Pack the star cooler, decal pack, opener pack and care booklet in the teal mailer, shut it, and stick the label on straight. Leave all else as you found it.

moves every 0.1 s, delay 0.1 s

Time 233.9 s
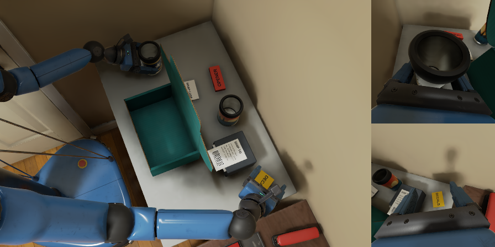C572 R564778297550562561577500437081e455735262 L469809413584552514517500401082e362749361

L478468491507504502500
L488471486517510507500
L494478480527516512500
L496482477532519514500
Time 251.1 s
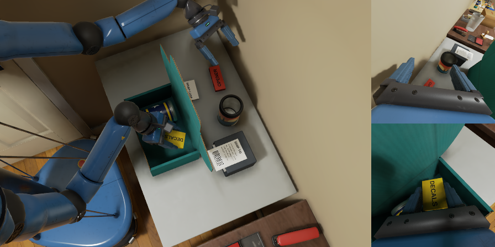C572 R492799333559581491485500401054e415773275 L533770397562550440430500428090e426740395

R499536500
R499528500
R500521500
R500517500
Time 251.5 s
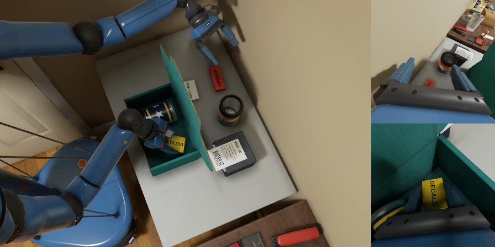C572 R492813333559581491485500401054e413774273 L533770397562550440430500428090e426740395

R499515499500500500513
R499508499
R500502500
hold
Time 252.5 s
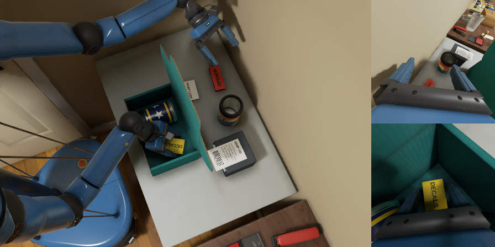C572 R492818333559581491485500401067e413774272 L533770397562550440430500428090e426740395

R500457500
R500452499
R501449497501501500500
R502451492503504499477
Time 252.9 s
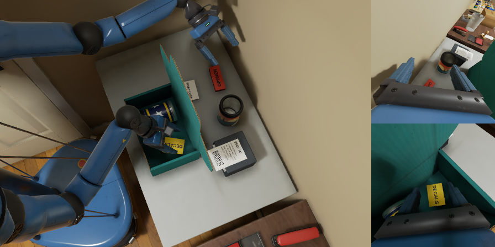C572 R492801333559581492485501401067e414774274 L533770397562550440430500428090e426740395

R505460478510509495500
R508468464517515492500
R511473457523519490500
R513474457527521488500
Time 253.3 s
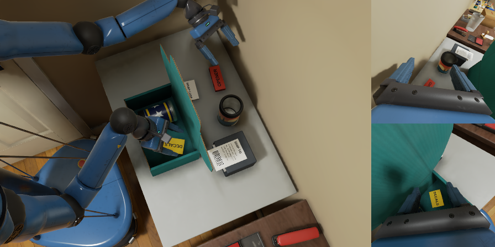C572 R494783324563578496473517405058e413774271 L533770398562550440430500428090e426740395

R516475460531522487500
R521477462533522488500
R528480465531519493500
R534483468528516498500
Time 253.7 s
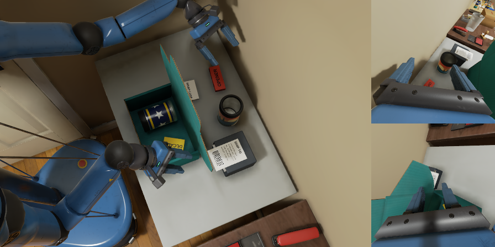C572 R501772306576565506453561436044e403775260 L533770397562550440430500428090e426740395

R539487472524513502500
R540490475520510505500
R534493479515508506500
R525495484511506504500
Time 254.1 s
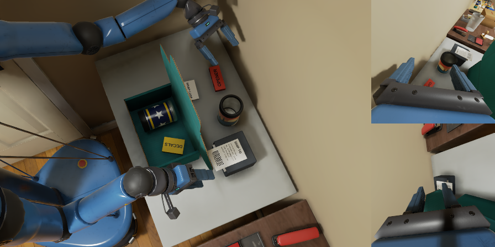C572 R517766293577563515442577474044e410775264 L533770397562550440430500428090e426740395

R513497492506504502500
hold
hold
hold
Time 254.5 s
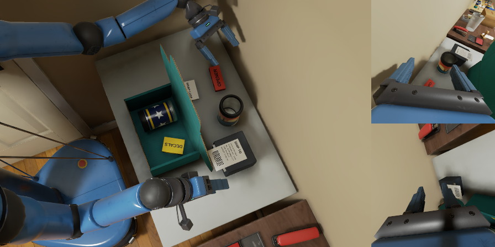C572 R525765289575564517437577486044e417774265 L533770397562550440430500428090e426740395

hold
hold
R500501499 L500501500
R499505500e501507500 L500506500e499508500
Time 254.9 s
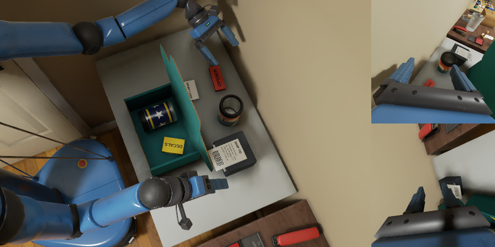C572 R524765289575564517438577486044e417774265 L533770397562550440430500428090e426740395

R499512500e501514500 L499513500e499515500
R500519500e500519500 L499519500e499520500
R501524500e498520499 L501523500e500520500
R500526500e497521499 L501525500e500521500
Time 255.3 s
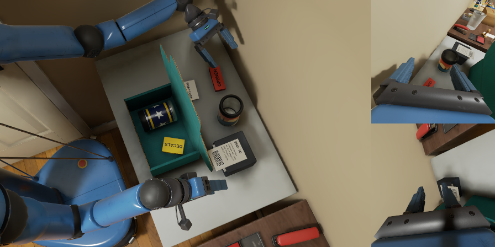C572 R524770289575564517438577486044e417779265 L533775397562550440430500428090e426746395

R500523500e498521500 L500523500e500521500
R500520500e500521500 L499521500e499521500
R500519500e501520500 L499520500e499521500
R500519500e500520500 L500519500e500521500
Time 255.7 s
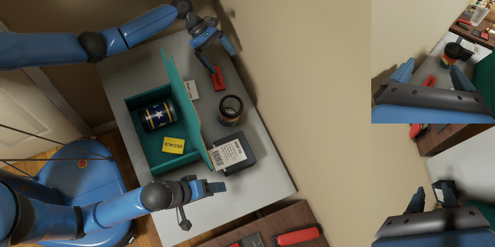C572 R524781289575564517438577486044e416789265 L533786397562550440430500428090e426755395

R500519500e500520500 L500519500e500521500
R500520500e500520500 L500520500e500520500
R499519500e501520500 L500519500e500520500
R499520500e500521500 L500520500e500521500
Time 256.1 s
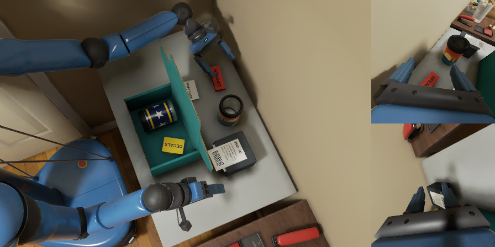C572 R524790289575564517438577486044e416797265 L533795397562550440430500428090e426764395

R500520500e500521500 L500520500e500521500
R500518500e502520500 L500518500e500521500
R500512499e505518501 L500512500e500520500
R500505499
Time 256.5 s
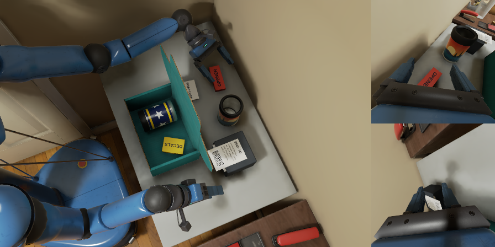C572 R524798289575564517438577486044e417807265 L533804397562550440430500428090e426773395

hold
hold
hold
hold
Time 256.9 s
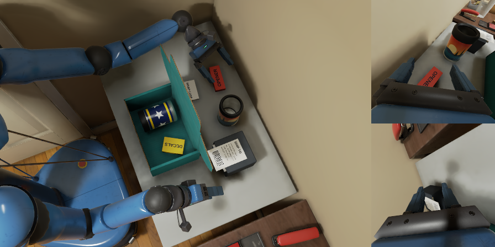C572 R524799289575564517438577486044e417809265 L533805397562550440430500428090e426775395

L500514500
L500527500500499500500
L500529500
L500524500
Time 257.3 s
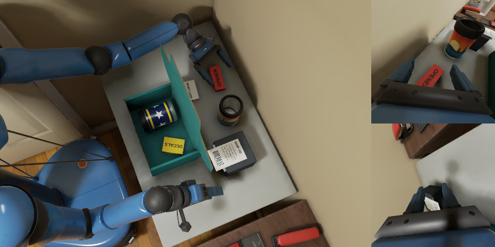C572 R524800289575564517438577486044e417809265 L533811397562550440431500428090e426775395

L500520500
L500516500
L500509500
hold
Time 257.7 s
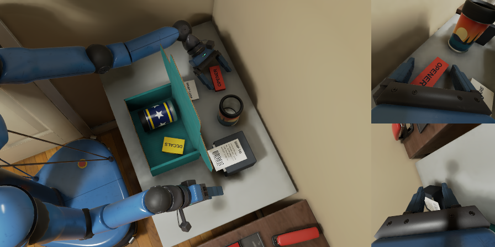C572 R524800289575564517438577486044e417809265 L533820397563550440431500428090e428773396

hold
L499500500500500500497
hold
hold
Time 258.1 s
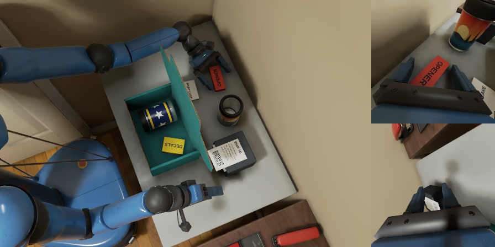C572 R524800289575564517438577486044e417809265 L533821397563550440431500428090e428773396

L500499500500500500497
hold
L500500499500500500497
hold
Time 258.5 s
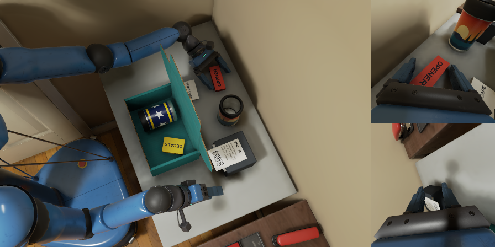C572 R524800289575564517438577486044e417809265 L533820397563550440431500428081e428773396

L500500500500500500497
hold
L500499500500500500497
hold
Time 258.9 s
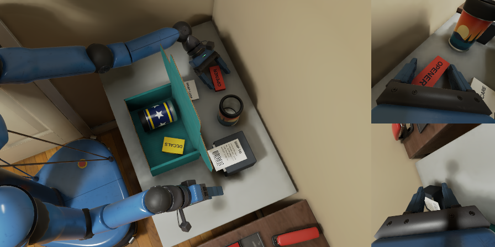C572 R524800289575564517438577486044e417809265 L533821397563550440431500428075e428773396

L500500500500500500497
hold
L500499500500500500497
hold
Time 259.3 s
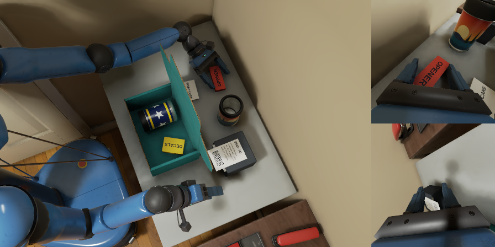C572 R524800289575564517438577486044e417809265 L534821397563550440431500428069e428773396

L499500500500500500497
hold
L500500500500500500497
hold
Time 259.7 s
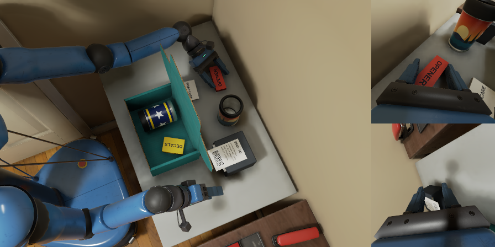C572 R524800289575564517438577486044e417809265 L533820397563550440431500428063e428773396

L500500500500500500497
hold
L499501500500500500497
hold
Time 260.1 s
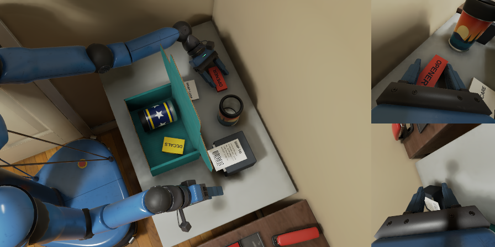C572 R524800289575564517438577486044e417809265 L534820397563550440431500428057e428773396

L500501500500500500497
hold
L500500500500500500497
hold
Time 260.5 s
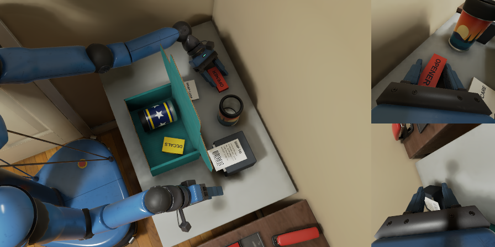C572 R524800289575564517438577486044e417809265 L533820397563550440431501428051e428773396

L500500499500500501497
hold
L500500500500500500497
L500500500
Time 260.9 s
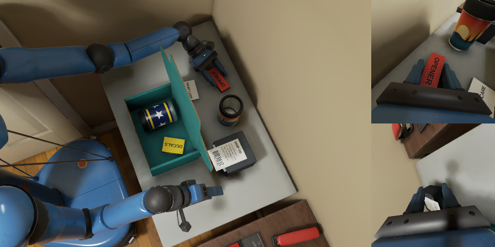C572 R524800289575564517438577486044e417809265 L533820397562551440431500428045e428773396

L500500500500500500497
hold
L500500500499500500497
hold
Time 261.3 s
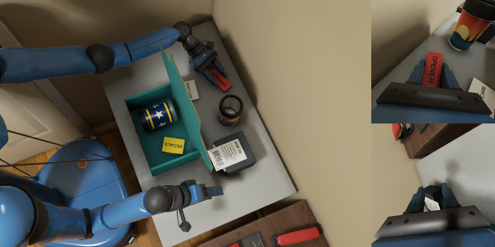C572 R524800289575564517438577486044e417809265 L533820397562550440431500428040e428773396

L500500500500500500497
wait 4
R500498500 L500498500
R500491500e500492500 L500492500e499493499
R500483500e500483500 L500483500e499484499
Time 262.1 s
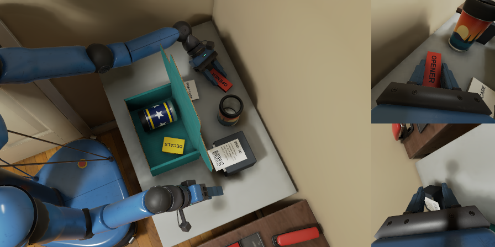C572 R524799289575564517438577486044e418809265 L533820397562550440431500428039e428773396

R499476500e501479500 L500476500e499481499
R499475500e503480501 L499474499e498483499
R500478500e502480500 L499477499e499483499
R500481500e500480500 L500481500e500481500
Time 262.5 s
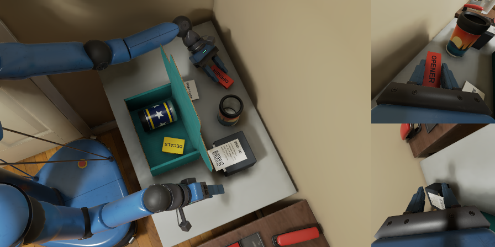C572 R524790289575564517438577486044e419801265 L533811397563550440431500428039e427766395

R500482500e499481500 L500483500e500480500
R500486500e496481499 L500485500e501479501
R499493500e495487499 Le501485501
hold
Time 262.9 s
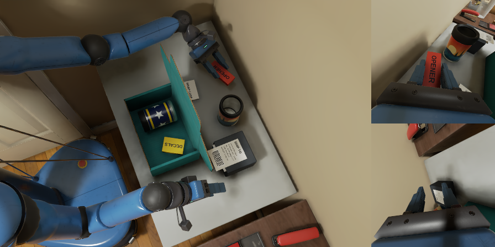C572 R524782289575564517438577486044e418793265 L533803397562550440431500428039e428757396

hold
hold
hold
L493482499501501503500
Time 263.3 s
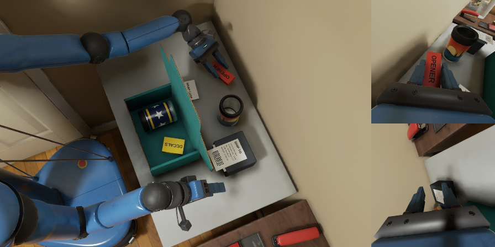C572 R524782289575564517437577486044e417792265 L533803397563550440431500428039e428756396

L487464497502502505500
L484455493503503506500
L484452488503504506500
L487450483504504504500
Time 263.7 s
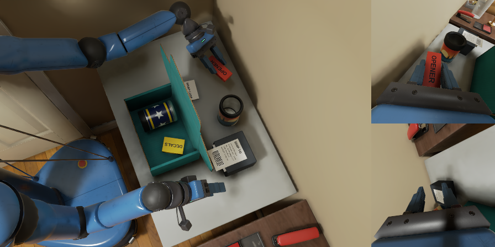C572 R524782289575564517438577486044e417792265 L529791396558556440429498429039e424761394

L491451478505505502500
L497453472505507499500
L501456467506508496500
L501458463505508495500
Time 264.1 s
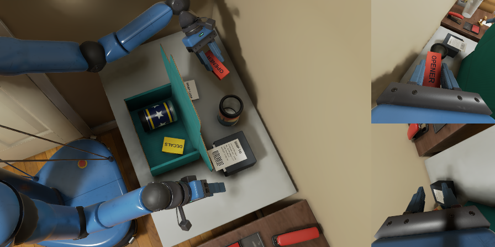C572 R524782289575564517438577486044e417792265 L525770387552562441424501435039e426761390

L500458462504507495500
L495458465502504496500
L488457469499502497500
L480456474496499498500
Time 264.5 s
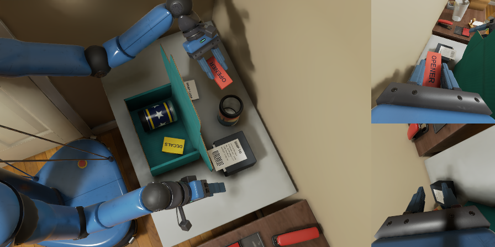C572 R524782289575564517438577486044e417792265 L524752371551562440419510442039e431758384

L475456477495497499500
L471460477495498499500
L467465474495501497500
L464475468497507493500
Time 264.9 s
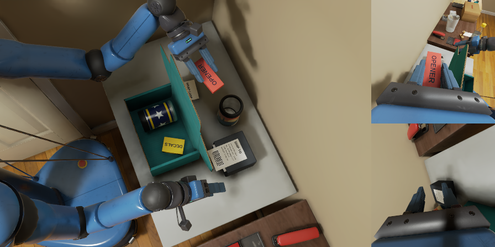C572 R524782289575564517438577486044e417792265 L514733360554557438421509439039e431759381

L463486464500512489500
R500500500 L464501461503512487500
L468514461505509489500
L477531469505499499500
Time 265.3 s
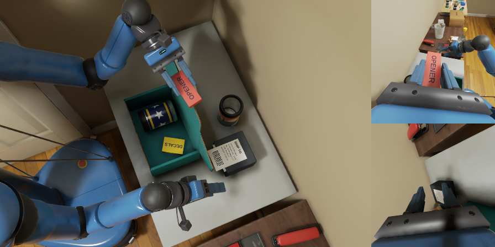C572 R524782289575564517438577486044e417792265 L498727345553549431416521450039e426766376

L486545480504489508500
L493553490504486513500
L498555497504487514500
L501556501504488514500
